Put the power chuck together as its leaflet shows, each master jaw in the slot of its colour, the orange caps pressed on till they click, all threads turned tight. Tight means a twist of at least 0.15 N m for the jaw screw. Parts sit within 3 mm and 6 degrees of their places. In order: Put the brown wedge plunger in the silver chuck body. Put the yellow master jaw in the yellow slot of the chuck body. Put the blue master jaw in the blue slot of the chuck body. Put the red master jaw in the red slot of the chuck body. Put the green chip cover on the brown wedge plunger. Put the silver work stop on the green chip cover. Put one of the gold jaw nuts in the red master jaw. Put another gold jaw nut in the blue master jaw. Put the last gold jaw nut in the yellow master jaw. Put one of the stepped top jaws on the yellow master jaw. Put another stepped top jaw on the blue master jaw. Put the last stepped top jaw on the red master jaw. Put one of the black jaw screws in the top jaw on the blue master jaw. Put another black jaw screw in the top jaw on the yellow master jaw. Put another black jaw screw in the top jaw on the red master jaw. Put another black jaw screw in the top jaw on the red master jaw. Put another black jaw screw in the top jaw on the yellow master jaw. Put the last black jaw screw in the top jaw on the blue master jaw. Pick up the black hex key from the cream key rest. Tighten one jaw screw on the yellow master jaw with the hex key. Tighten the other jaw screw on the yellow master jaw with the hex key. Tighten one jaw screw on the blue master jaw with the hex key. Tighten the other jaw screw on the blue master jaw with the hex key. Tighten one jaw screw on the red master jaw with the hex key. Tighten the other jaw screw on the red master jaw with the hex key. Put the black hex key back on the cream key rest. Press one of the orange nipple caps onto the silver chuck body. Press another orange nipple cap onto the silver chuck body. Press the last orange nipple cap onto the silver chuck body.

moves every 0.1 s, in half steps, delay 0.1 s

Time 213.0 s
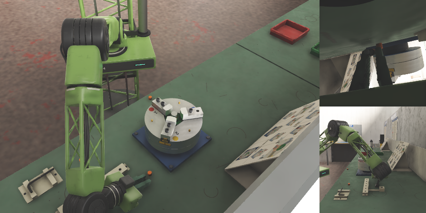C546 R496707369563547562430500571014e448615426

hold
R500500500
hold
R500500500500500500510
R500500500500500500504
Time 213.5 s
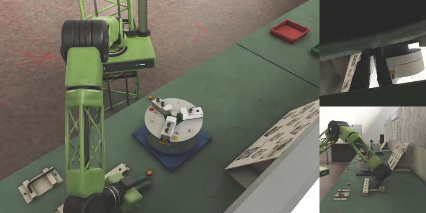C546 R496708369563547562430500571014e448615426

hold
hold
hold
hold
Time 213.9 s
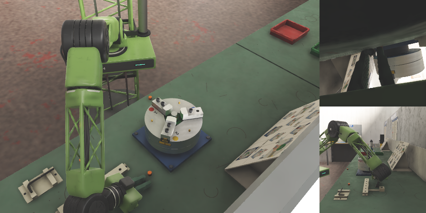C546 R496708369563547562430500571018e448615426

hold
hold
R500478500498500502500
R500460500491498507505
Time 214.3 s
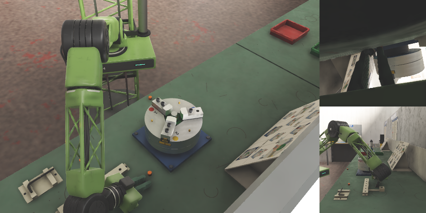C546 R496708369563547562430500571018e448615426

R498468500469494520500
R497494495449490535507
R494504497437486546500
R491508495432482551505
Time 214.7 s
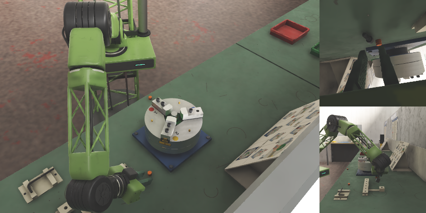C546 R496703368553567552427505568028e451602434

R491510495432480555500
R493508495435480555500
R495506495449484547500
R497504495463488535500
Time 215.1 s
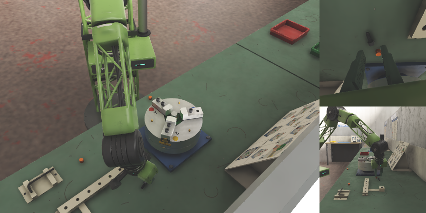C546 R494705368517597517416505555033e463582452

R497504495479492519500
R498502498491496509500
hold
R500500502
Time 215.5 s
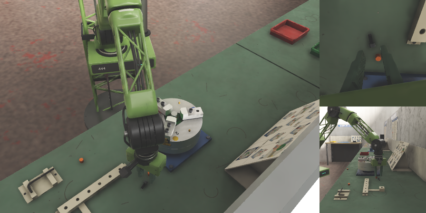C546 R493706367500600500413500549033e468576458

R502500502500500500492
R502512500500502500500
R502524500500504500491
R500526500500504500500
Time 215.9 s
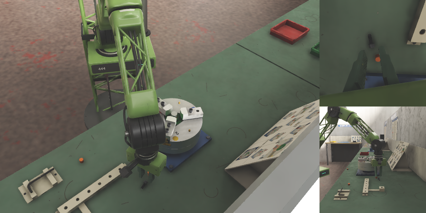C546 R494707367500600500413500549025e469577458

R500522500500504500500
R500518500
R502516500
R500508500
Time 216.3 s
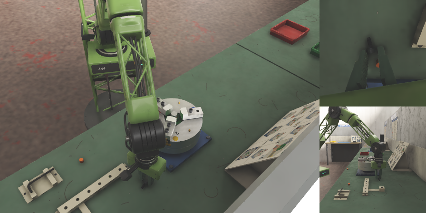C546 R494712367500600500414500552021e469579456

hold
R500500500500500500490
R500500500500500500479
hold
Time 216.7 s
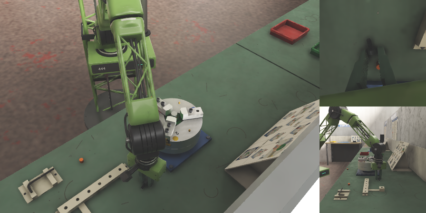C546 R494713367500600500414500552019e470579456

hold
hold
R500488500
R500472500
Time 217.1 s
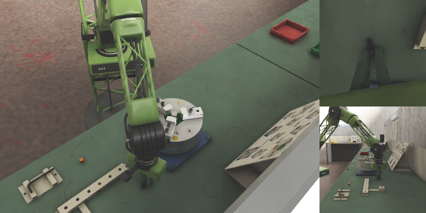C546 R494713367500600500414500552012e469579456

R500464500
R500468500
R500480500
R500490500
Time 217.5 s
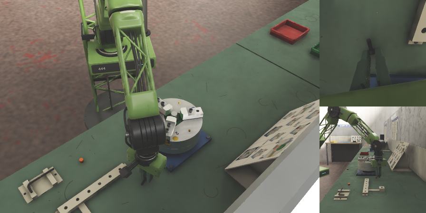C546 R494707367500600500414500552012e469576458

hold
hold
R500476500
R500448500
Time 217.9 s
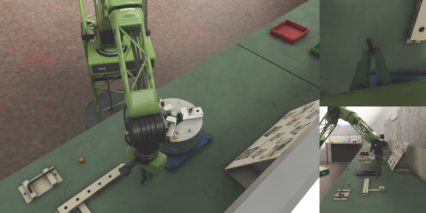C546 R494705367500600500414500552012e469576459

R500412502
R500398500
R500408500
R500436500
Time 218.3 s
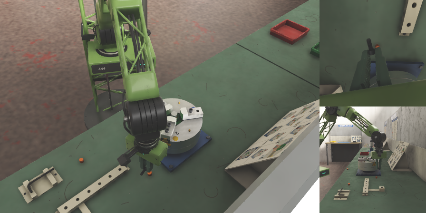C546 R494689367500600499414500552012e467570465

R500470500
R500490500
hold
hold
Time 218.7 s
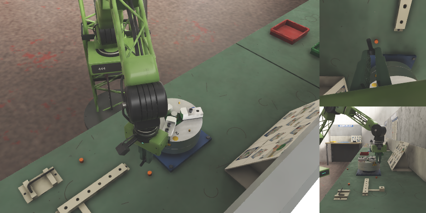C546 R494680367500600500414500552012e466567468

B500500501
B498504511
B494511528
B489518546
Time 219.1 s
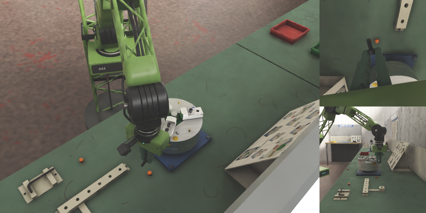C546 R496680368500600500414500551012e468567468

B488522556
B489522557
B491519549
B495514534
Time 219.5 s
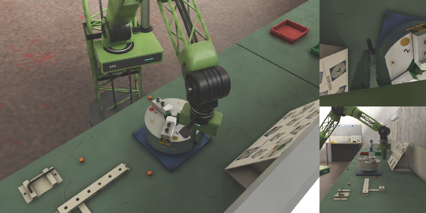C546 R537681387500600500407500537012e493567482

B499506515
hold
hold
hold
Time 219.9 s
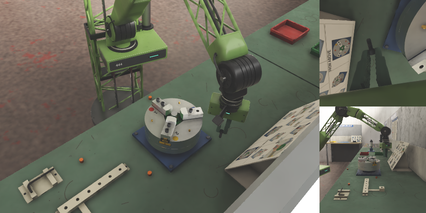C546 R553680395500600500405500531012e504567488

hold
hold
R495494505499486508500
R488488510497472520500
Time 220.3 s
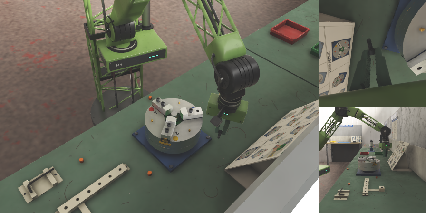C546 R552680395500600500405500531012e503567487

R483480518497454532500
R479476521502438543500
R474474525507432550500
R472476524510430554500
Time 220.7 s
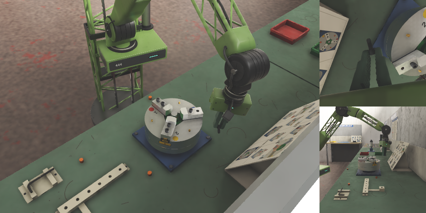C546 R549677399480598496402480500012e507566491

R472480524518432557500
R474482525524436558500
R474488525530438559500
R472488526534442559500
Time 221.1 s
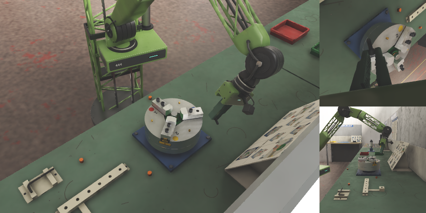C546 R543672404448584489429449451012e516567495

R472490526540448560500
R472490526544452561500
R472490526550458562500
R474490527551462564500
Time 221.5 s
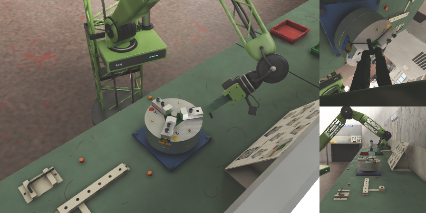C546 R537670409422560483479449417012e524571496

R474490525554468562500
R475490523552476560500
R481492518540486546500
R488496512528492530500
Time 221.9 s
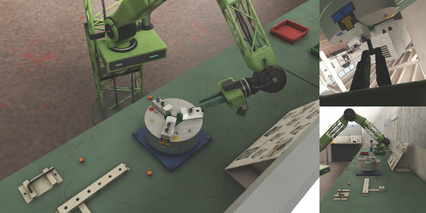C546 R532667414407529479517484403012e531576495

R493498507516496516500
hold
R500500500502500502500
hold
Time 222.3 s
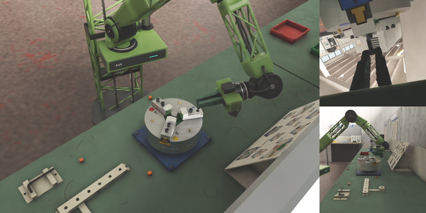C546 R530667416404518478522500402012e533579494

hold
hold
R498504500
R498508500498500502500
R498512500
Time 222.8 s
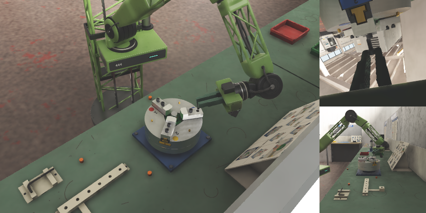C546 R530667416404518478522500402012e533579494

R500512500
R500510500
R500510500
R500512500
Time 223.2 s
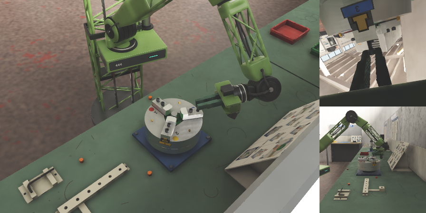C546 R530670416404517478522500402012e534580493

R500512500
R500510500
R500510500
R500510500
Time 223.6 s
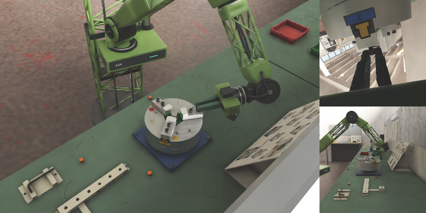C546 R530672416404517478522500402012e535581492

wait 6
R498500500
hold
hold
R500500500500500500510
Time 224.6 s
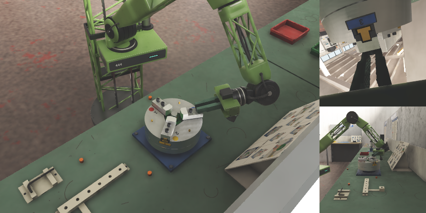C546 R530673416404517478522500402012e535582492

R500500500500500500504
hold
hold
hold
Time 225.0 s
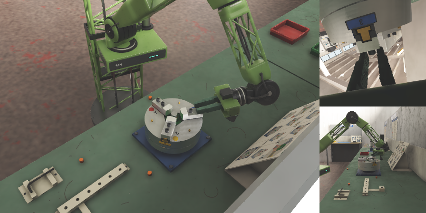C546 R530673416404517478522500402016e535582492

hold
hold
R498482500
R494468497503500496503
R478470483514500484500
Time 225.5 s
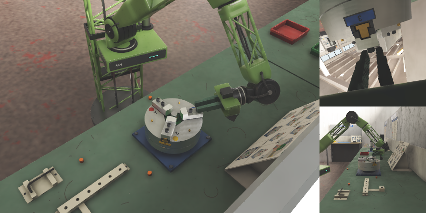C546 R530671416404517478522500402016e535581492

R461484464529496468505
R443492449543492454500
R434496442550488445503
R432500438549484440500
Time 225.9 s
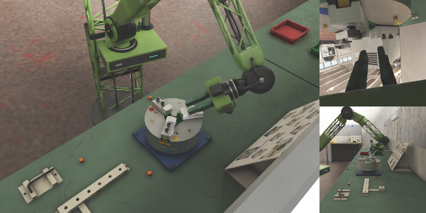C546 R520668408413546483527517405023e522572493

R438498443543484441500
R452498457533486454500
R468502471521488469500
R486500486510492483500
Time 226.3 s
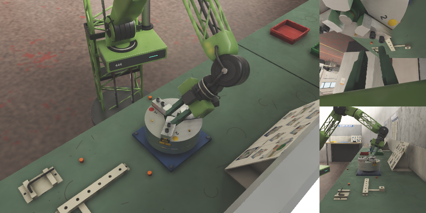C546 R508668397437577493546530416024e502564491

hold
hold
hold
B500499499
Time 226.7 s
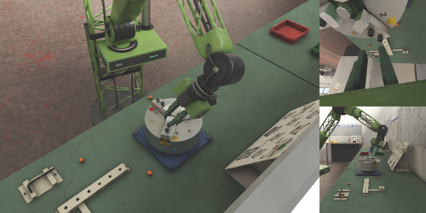C546 R507667396441580494549530418024e498563491

B501497490
B502493474
B504488456
B506485443
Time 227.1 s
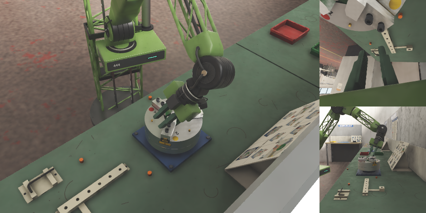C546 R495667392440580497545530416024e494563488

B506483436
B507483436
B508486443
B506490455
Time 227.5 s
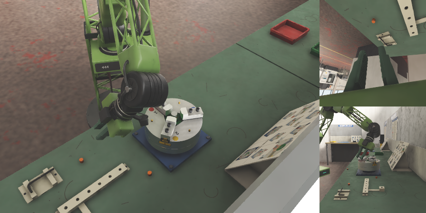C546 R450667380441580508529530409024e467563476

B503494472
hold
hold
hold
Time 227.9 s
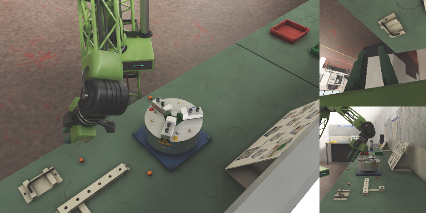C546 R433668378442580512522530407024e453563471

hold
hold
hold
R489516494503496490503
R473534488505492477504
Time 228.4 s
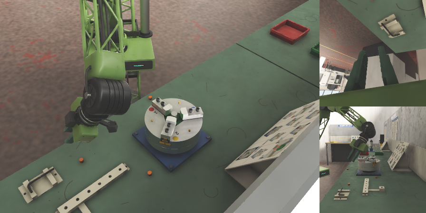C546 R434667378442580512523530407024e454563471

R452558479510486461500
R441574473511480449503
R432586470510478443500
R432586470507476440500
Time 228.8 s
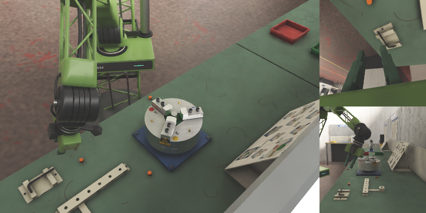C546 R425679374463592513539528413031e443565467

R432586468505476440500
R436582469502476442503
R449566476499482453500
R464542483499488467500
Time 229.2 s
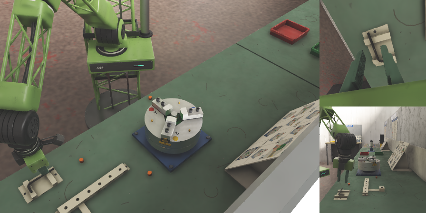C546 R411697367501599515562511423034e422575457

R483520492498492484500
hold
hold
hold
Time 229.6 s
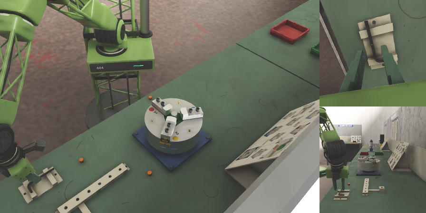C546 R406703365515598514568500427034e414580453

hold
hold
R502500500
hold
hold
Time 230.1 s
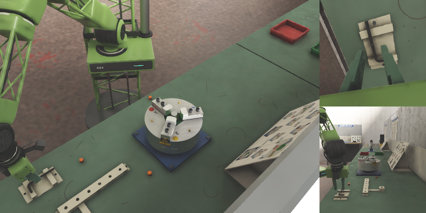C546 R406703365515598514568500427034e414580453

hold
R500512500500502498491
R500526500500502498487
R500532500
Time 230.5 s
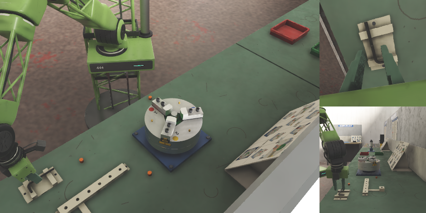C546 R406705365516598514567500426031e414580453

R502526500500500500494
R500522502
R500520502
R500510500
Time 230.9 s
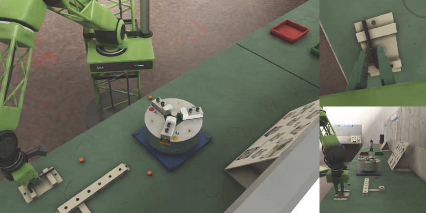C546 R406710366516598514567500426020e413583451

hold
R500500500500500500480
hold
R500500500
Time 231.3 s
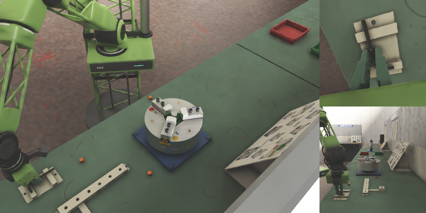C546 R406711365516598514567500426007e413583450

hold
R500496500
R500482500
R500466500
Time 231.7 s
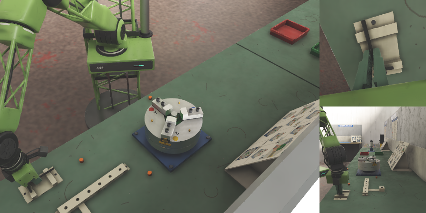C546 R406710365516598514567500426006e413583450

R500458500
R500464500
R500478500
hold
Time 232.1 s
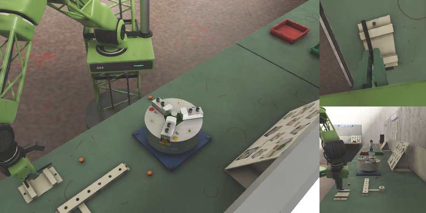C546 R406703365516598514567500426006e414580453

hold
hold
R520496503504508515500
R542490506508516531500
R563486509510522546500
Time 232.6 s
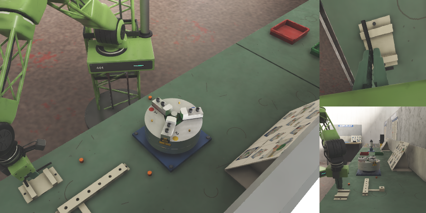C546 R407702366513598515566503425006e416579453

R569484512508524554500
R575484513508526558500
R579484513506528559500
R579486513503528561500
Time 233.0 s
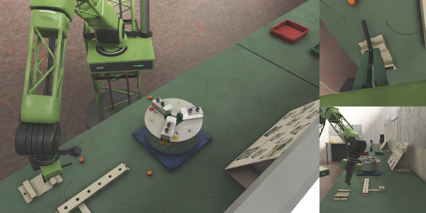C546 R422699368480596521546528416006e435578453

R583484514501528567500
R589480515496526572500
R597480516493526578500
R602478519488524583500
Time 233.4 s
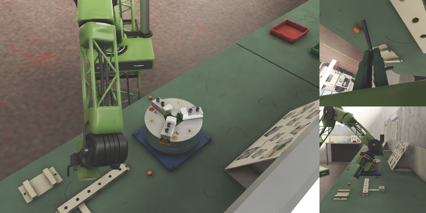C546 R439695371444578529510541409006e458584449

R603480517484520583500
R581482514486514567500
R553488510491508545500
R525494506494504525500
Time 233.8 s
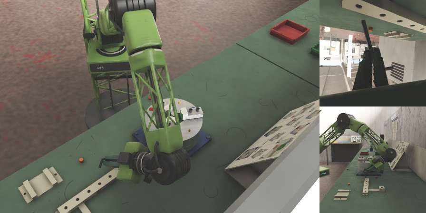C546 R459691374415542533477527407006e482599444

R512498502498502512500
R504500503
hold
hold
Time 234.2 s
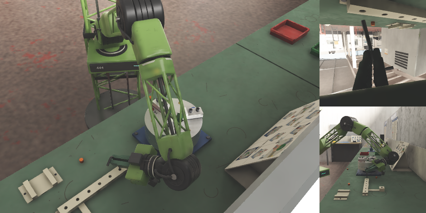C546 R463690375412532534472522407006e486603442

hold
hold
R498504500
R498510498
R498512498
